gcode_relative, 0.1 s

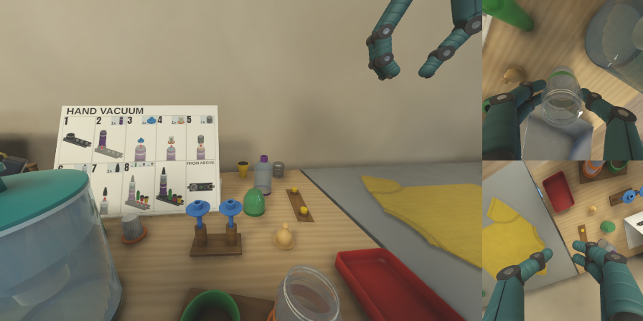R 449 -282 1108, 1 0 -100, 36 93 0, 30, tips 0 -24 145, 12 23 147, -12 23 147. L 383 330 863, 1 1 -100, -85 -53 -1, 49, tips 0 33 145, 12 -33 146, -12 -33 147. Base. Head -5 21. Camera 200 -9 1062, 93 -9 -35, -10 -100 0

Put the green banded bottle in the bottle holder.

T1 G91 G1 X0.0 Y0.0 Z0.0 A0.0 B0.0 C0.0 S29.9
T2 G91 G1 X0.0 Y0.0 Z11.4 A0.0 B0.0 C0.0 S34.3
